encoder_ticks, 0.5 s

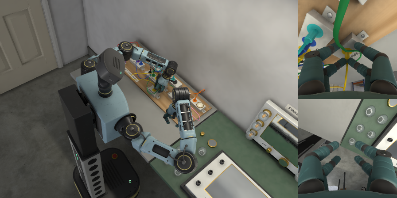R joints 100 70 -67 132 115 -111 122, 315 -239 301, 0 0 -100, 58 -82 0, 31, tips 19 -24 131, 19 24 131, -19 24 131, -19 -24 131. L joints 84 21 -99 69 91 -95 99, 497 145 65, -24 20 -95, -64 -76 0, 26, tips 19 21 131, 19 -21 131, -19 -9 126, -19 8 126. Torso joints 685. Base. Camera -298 -793 1500, 38 49 -79, 84 -54 7
3183,2848,1282,3553,3357,789,3434,31,19,-24,131,19,24,131,-19,24,131,-19,-24,131,3001,2286,924,2836,3084,962,3171,26,19,21,131,19,-21,131,-19,-9,126,-19,8,126,685,0,0,2048

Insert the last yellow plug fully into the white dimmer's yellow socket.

3187,2852,1286,3558,3363,788,3437,31,19,-24,131,19,24,131,-19,24,132,-19,-24,131,3014,2309,936,2878,3086,955,3190,26,19,21,131,19,-21,131,-19,6,120,-19,-7,120,684,0,0,2048
